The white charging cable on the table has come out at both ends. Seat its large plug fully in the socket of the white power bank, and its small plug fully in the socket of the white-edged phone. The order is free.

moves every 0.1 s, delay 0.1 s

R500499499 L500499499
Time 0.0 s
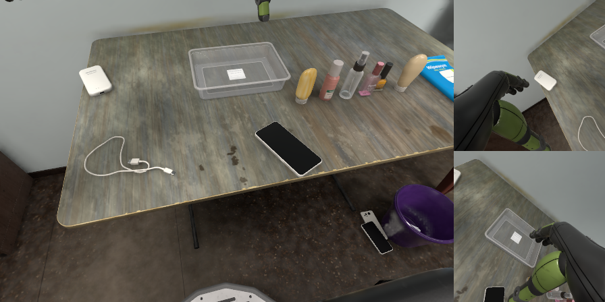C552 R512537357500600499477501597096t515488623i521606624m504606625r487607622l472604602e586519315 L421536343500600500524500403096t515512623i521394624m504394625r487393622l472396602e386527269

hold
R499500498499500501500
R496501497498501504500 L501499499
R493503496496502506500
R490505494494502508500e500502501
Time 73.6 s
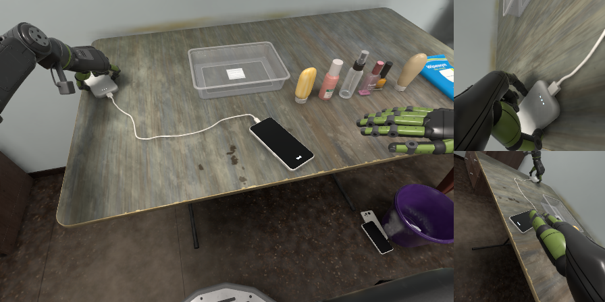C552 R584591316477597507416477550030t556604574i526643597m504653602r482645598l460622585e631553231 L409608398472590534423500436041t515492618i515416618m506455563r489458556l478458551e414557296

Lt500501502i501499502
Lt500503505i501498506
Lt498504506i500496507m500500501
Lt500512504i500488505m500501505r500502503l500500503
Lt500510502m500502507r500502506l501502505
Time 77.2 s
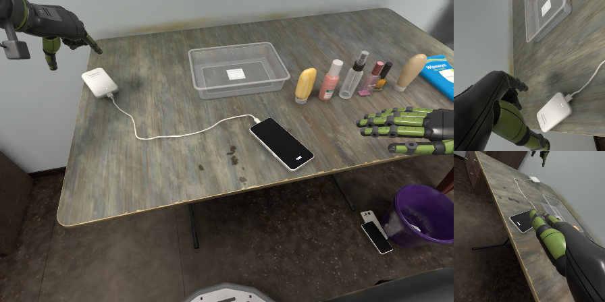C552 R584591316477597507416477550030t556604574i526643597m504653602r482645598l460622585e631554231 L413577381472590534423500436062t515506625i515401626m506456574r490460565l479461560e391539279

hold
hold
hold
hold
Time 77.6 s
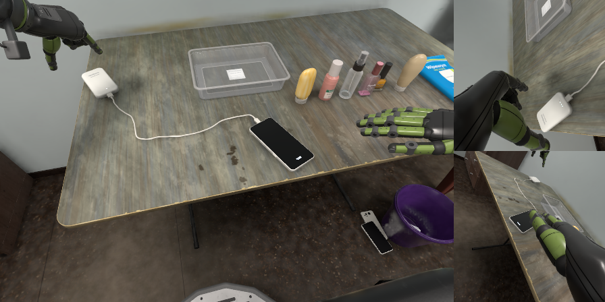C552 R584591316477597507416477550030t556604574i526643597m504653602r482645598l460622585e631554231 L413577381472590534423500436062t515506625i515401626m506456574r490460565l479461560e391539279

hold
hold
hold
hold
hold
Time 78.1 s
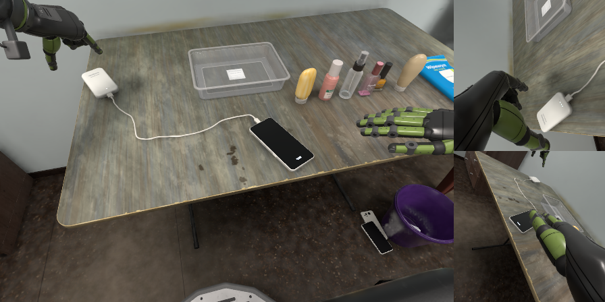C552 R584591316477597507416477550030t556604574i526643597m504653602r482645598l460622585e631554231 L413577381472590534423500436062t515506625i515401626m506456574r490460565l479461560e391539279

done
